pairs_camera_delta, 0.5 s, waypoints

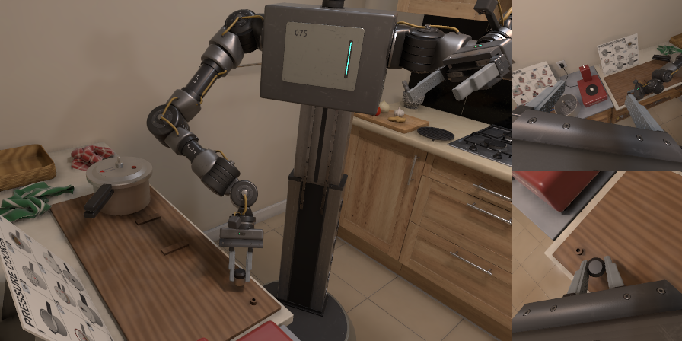R -41 269 981, -4 98 -17, -100 -5 -2, 28. L 309 -133 660, -82 57 -9, -21 -16 96, 110. Base. Camera 1584, 5 -89 -45

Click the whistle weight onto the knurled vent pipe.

R: position x=+1 y=-22 z=-11 rotation rx=+0.0 ry=+0.1 rz=+0.0 grip=-28 | L: position x=+0 y=+0 z=+0
